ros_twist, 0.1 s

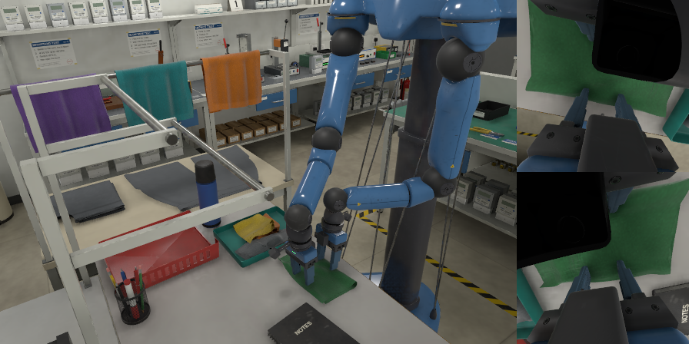R 492 91 15, -8 -1 -100, -8 100 0, 51. L 388 82 17, 11 1 -99, 7 -100 0, 51. Base. Camera 1032 823 834, -43 -78 -45, -86 50 -5

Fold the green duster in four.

right_twist: {linear: {x: 0.000, y: 0.000, z: 0.000}, angular: {x: 0.00, y: 0.00, z: 0.00}}
right_gripper: {position: 0.047}
left_twist: {linear: {x: -0.004, y: -0.002, z: -0.012}, angular: {x: 0.00, y: 0.00, z: 0.00}}
left_gripper: {position: 0.047}
cmd_vel: {linear: {x: 0.000, y: 0.000}, angular: {z: 0.00}}
